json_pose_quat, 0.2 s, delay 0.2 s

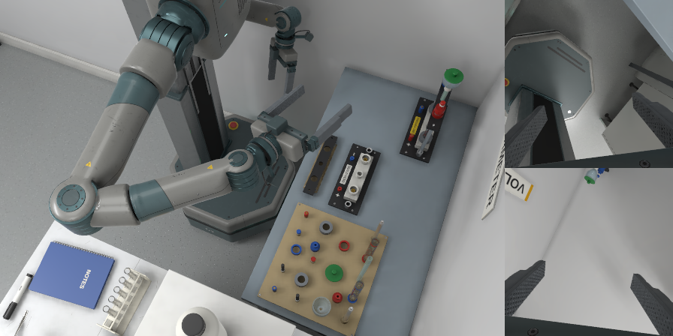R 462 -229 1365, 34 94 -10, -90 29 -32, 128. L 200 116 837, 3 -39 -92, 71 -64 29, 128. Base. Camera 635 -850 2309, -24 38 -89, 91 41 -6
{"right": {"position": [0.462, -0.229, 1.365], "rotation": [0.604, -0.520, 0.530, 0.291], "gripper": 0.128}, "left": {"position": [0.200, 0.116, 0.837], "rotation": [0.187, 0.905, 0.378, -0.061], "gripper": 0.128}, "base": [0.000, 0.000, 0.000]}

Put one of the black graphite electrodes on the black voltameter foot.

{"right": {"position": [0.552, -0.293, 1.316], "rotation": [0.584, -0.052, 0.678, 0.444]}, "left": {"position": [0.199, 0.116, 0.837]}}
